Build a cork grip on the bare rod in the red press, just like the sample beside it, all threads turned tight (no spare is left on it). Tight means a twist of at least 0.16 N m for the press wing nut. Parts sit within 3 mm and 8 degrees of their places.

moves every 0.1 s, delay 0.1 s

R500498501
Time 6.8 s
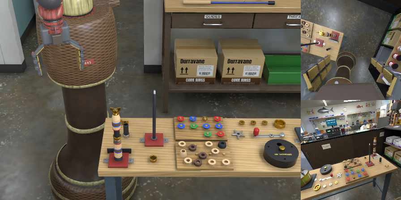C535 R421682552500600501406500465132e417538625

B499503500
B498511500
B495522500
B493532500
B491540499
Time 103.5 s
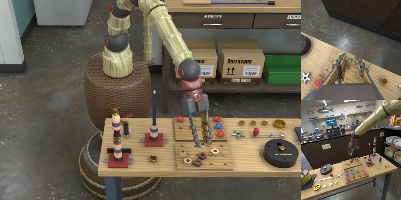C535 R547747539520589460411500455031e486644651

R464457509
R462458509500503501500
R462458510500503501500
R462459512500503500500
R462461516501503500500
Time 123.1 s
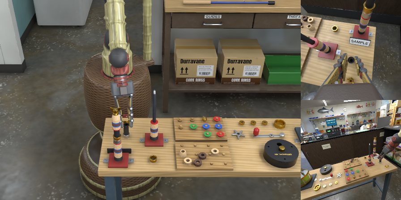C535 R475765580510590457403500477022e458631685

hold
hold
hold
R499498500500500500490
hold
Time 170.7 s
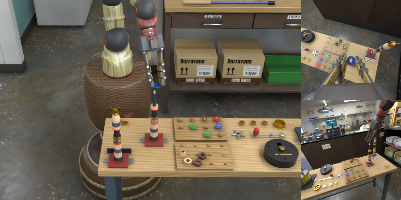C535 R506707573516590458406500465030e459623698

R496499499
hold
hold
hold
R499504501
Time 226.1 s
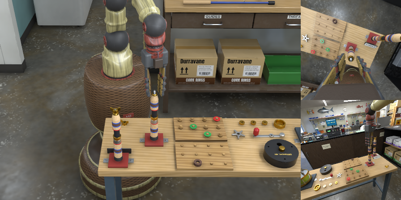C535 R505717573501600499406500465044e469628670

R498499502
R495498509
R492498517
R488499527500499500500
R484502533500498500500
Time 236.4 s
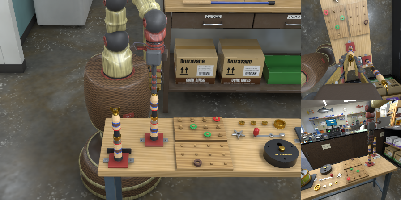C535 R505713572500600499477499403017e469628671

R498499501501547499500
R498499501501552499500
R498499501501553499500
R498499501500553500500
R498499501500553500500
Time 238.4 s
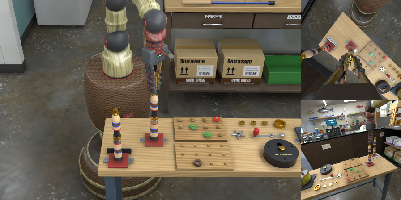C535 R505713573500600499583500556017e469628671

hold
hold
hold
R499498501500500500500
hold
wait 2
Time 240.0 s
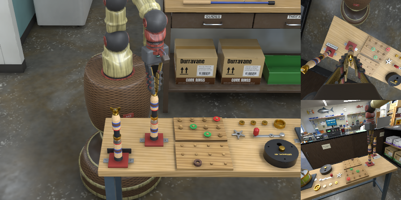C535 R505713573500600499586500551020e468628672

R499499500500495500500
R499500500500493500500
R499499500500491500500
R499498501500484500500
R498498501500474500500
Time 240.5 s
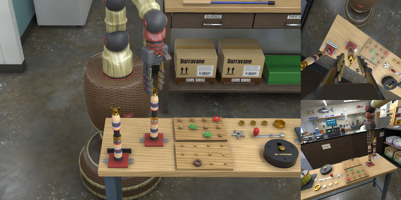C535 R505713573500600499578501562045e469628671

R498498501500462500500
R498498500500452500500
R498499500500447500500
R499499500500446501500
R499498501499447501500
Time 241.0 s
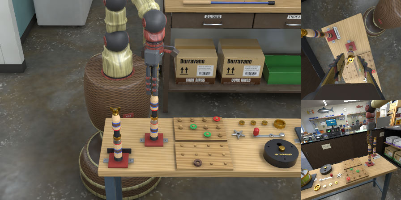C535 R504713573500600500508500600045e469628671

R499498501500447500500
R498498501500446500500
R498499499500446500500
R499498500499447501500
R499498500499447501500
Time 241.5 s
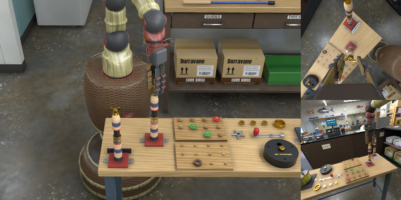C535 R504713572500600500420500561045e469628671

R499498501500446500500
R499499501500446500500
R499499500500447501500
R499498500500447501500
R499498501500446500500
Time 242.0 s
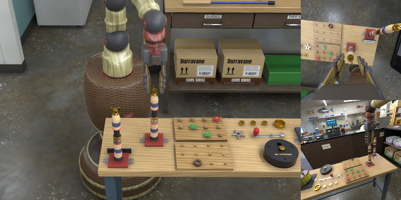C535 R504713572500600500406500466045e469628670

R499498501499446500500
R499498501499447500500
R499499501500447501500
R499499500500446501500
R499499500499446500500
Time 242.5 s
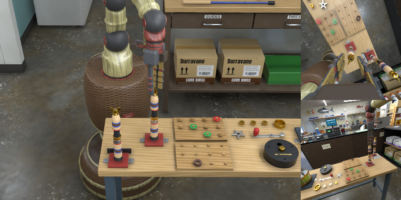C535 R505713573500600500479500402045e469628670

R499498501499447500500
R499498502500447501500
R499498501500446501500
R499499501500446500500
R499498501500447500500
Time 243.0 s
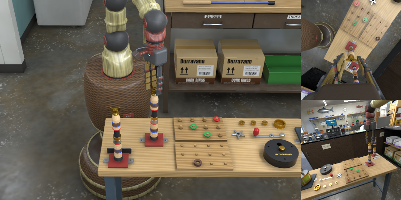C535 R505713572500600500571500430045e469628670

R499498501499447500500
R499498501499446500500
R499499502500450500500
R499499501500469500500
R499499500500489500500
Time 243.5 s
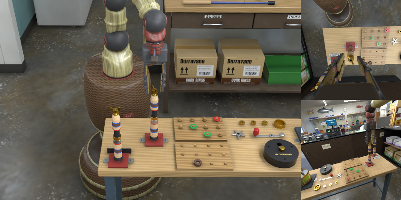C535 R505713573500600500599500516045e469628671

R498498501
R498498501500500500500
hold
R499499501500500500464
hold
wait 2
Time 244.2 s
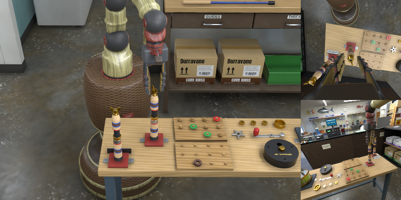C535 R505713573500600500598500521045e469628671

hold
hold
hold
hold
hold
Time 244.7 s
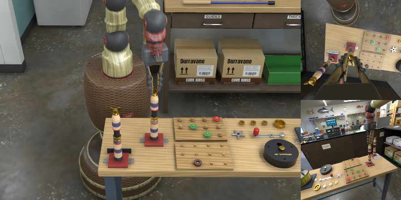C535 R505713573500600500598500520018e469628671

hold
hold
hold
R499498501500502500500
R499498501500510500500
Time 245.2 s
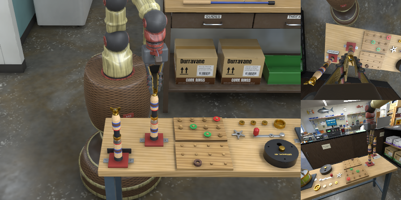C535 R505713573500600500598500519017e469628671

R499498501500520500500
R499498501500536499500
R499498501500549499500
R499498501500554499500
R498498501500555499500
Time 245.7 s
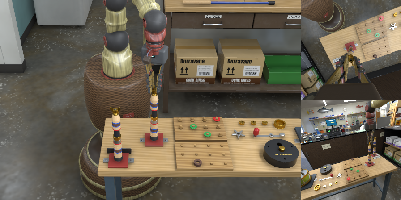C535 R505713573500600499587500451017e469628671

R498498501500556499500
R498498501501556499500
R498498501501555499500
R497498501500555499500
R497498501500556499500
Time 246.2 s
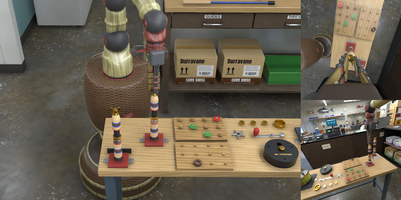C535 R505713572500600499503499400017e469628671

R497498501501556499500
R497498502501556499500
R497498502501556499500
R497498502501555499500
R497498502501555499500
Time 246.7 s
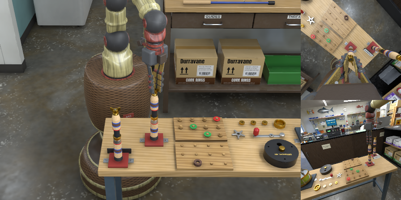C535 R505713572500600499415500447017e469628671

R497498502501556499500
R497498503501556499500
R498498503501556499500
R498498503501556499500
R498498503501555499500
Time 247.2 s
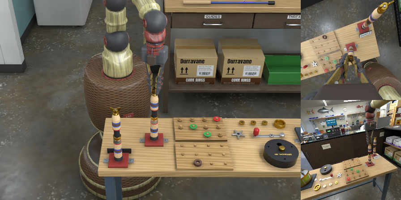C535 R505713572500600499412500547017e469628671

R498498503501555499500
R498498503500556499500
R498498503500556499500
R499498502501556499500
R499498502501555499500
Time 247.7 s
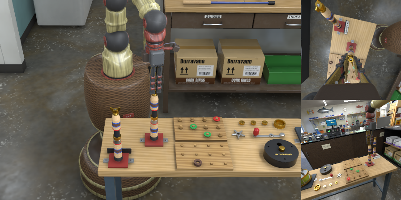C535 R505714572500600499496501600016e469628671

R499498502500555499500
R499498502500556499500
R499498502500556499500
R499498502500552499500
R499498502501532499500
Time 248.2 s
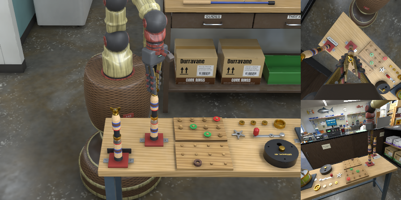C535 R505714572500600499583501556016e469628671

R499498502501512500500
hold
hold
R499498501500500500500
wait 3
R499499501500500500500
hold
hold
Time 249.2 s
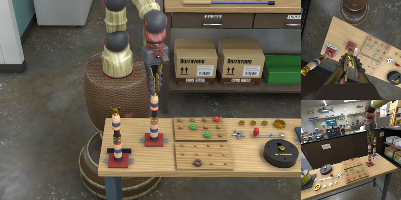C535 R505714572500600499588500547016e469628671

hold
R499499501500500500529
R499498501500498500500
R499498502500496500500
R498498502500496500500
R498498502500496500500
R499498501500496500500
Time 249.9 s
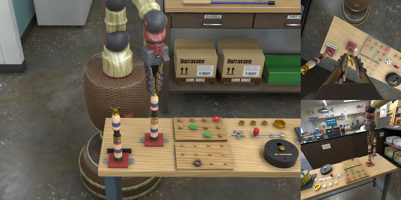C535 R505713573500600499586500552031e469628671

R499499500500495500500
R499499500500493500500
R499498501500491500500
R499498501500484500500
R498498501500474500500
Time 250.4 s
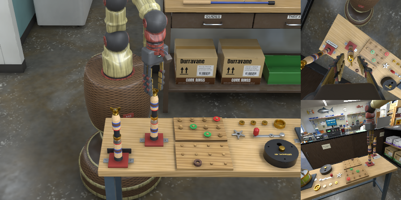C535 R505713573500600500575500566045e469628671

R498498501500462500500
R498498501500452500500
R499499501500447500500
R499499501499446500500
R498498500499447500500
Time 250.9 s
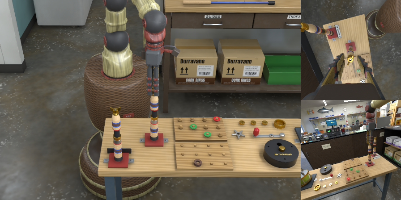C535 R505714573500600500498500600045e469628671

R498498501500447501500
R498499500500446501500
R499499500500446501500
R499498501500447500500
R499498501500447500500
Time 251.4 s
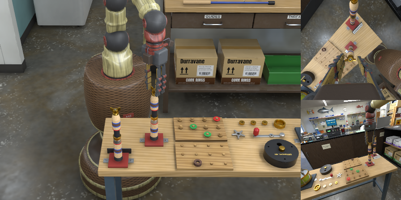C535 R505714573500600500415500552045e469628671

R498498501499446500500
R498498500499446500500
R498499500500447501500
R499499500500447501500
R500499500500446501500
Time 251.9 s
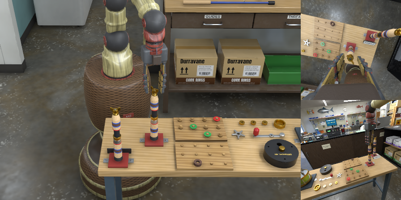C535 R504714572500600500410500456045e469628670

R499498501499446500500
R499498501500446500500
R498498501500447500500
R499499500499447501500
R499499501499446501500
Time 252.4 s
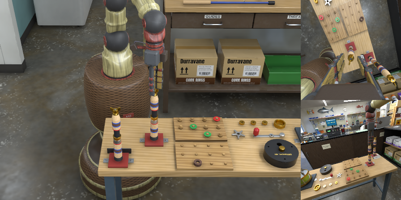C535 R504714572500600499489500401045e469628671

R500498501500446500500
R499498501500447500500
R499499501500447500500
R499499501499446501500
R499498501499446501500
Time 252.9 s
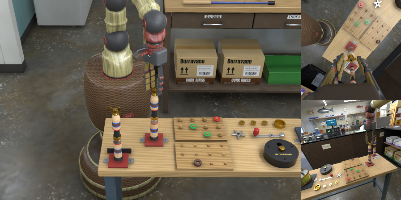C535 R505714572500600500578500438045e469628671

R499498501500447500500
R499498501500447500500
R499499501500450500500
R499498501500468500500
hold
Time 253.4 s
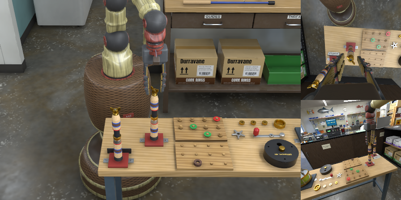C535 R505713573500600500598500519045e469628670

hold
R498499501
hold
hold
R499498501500500500463
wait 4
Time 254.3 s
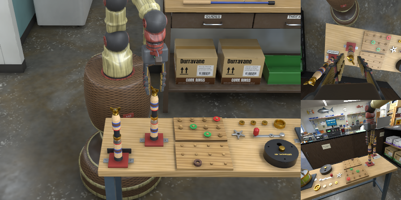C535 R505713573500600500598500521043e469628670

hold
hold
hold
hold
hold
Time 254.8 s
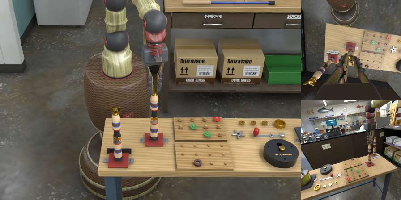C535 R505713573500600500598500520017e469628670

hold
hold
R499498501499505500500
R499498501499514500500
R499498500500528500500
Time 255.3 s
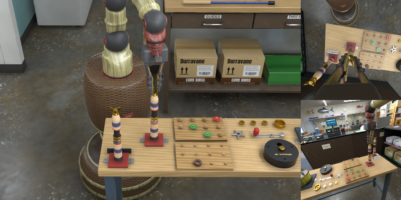C535 R505713573500600499599500515017e469628671

R499498500500543499500
R499498500500552499500
R498498500500555499500
R498498500500556499500
R498498500500556499500
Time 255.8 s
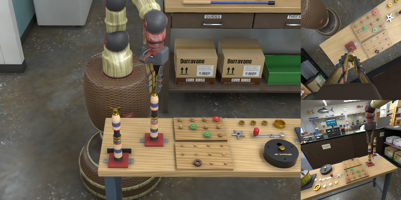C535 R505714573500600499576500435017e469628671

R497499500500556499500
R497499500500556499500
R497499501500556499500
R497498501500555499500
R497498501501555499500
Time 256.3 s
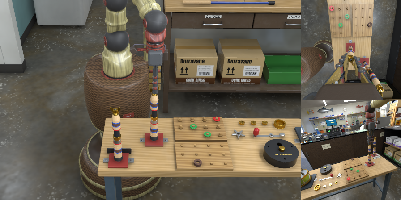C535 R505714572500600499482499402017e469628671

R496499502501556499500
R496499502500556499500
R497499502501556499500
R497499503501556499500
R497499503501555499500
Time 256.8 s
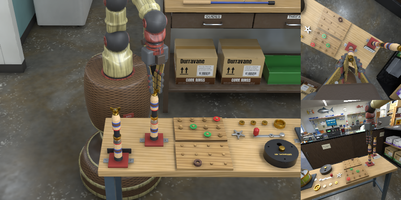C535 R505714572500600499406500466017e468627671

R497499503501555499500
R497498503501556499500
R498498503501556499500
R498498503501556499500
R498498503501556499500
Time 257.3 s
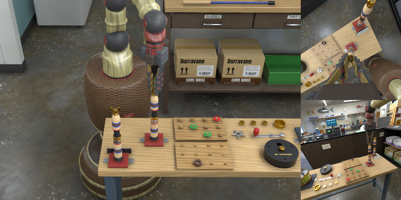C535 R505714572500600499423500564017e469627671

R499498503501555498500
R499498503500555498500
R499498503500556499500
R499498503501556499500
R500498502501555499500
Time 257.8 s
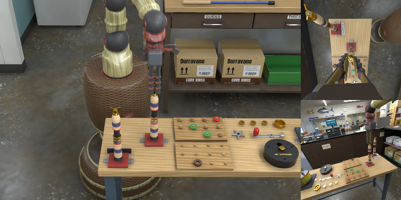C535 R504714572500600499516501599017e469627671

R500498502500555499500
R500498502500556499500
R500498501500544499500
R499498501500521499500
hold
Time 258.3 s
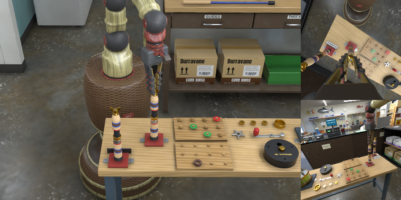C535 R505714573500600499587501549017e469628671

hold
R499498501500499500528
R499498501500497500500
R499498501500496500500
R499498501500496500500
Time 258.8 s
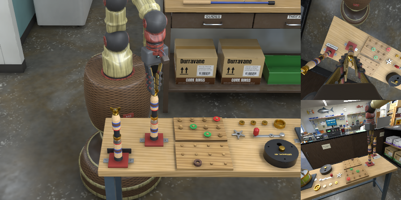C535 R505714573500600499586500551017e469628671

R499498501500496500500
R499499501500496500500
R499499501500494500500
R499499501500490500500
R499498501500483500500
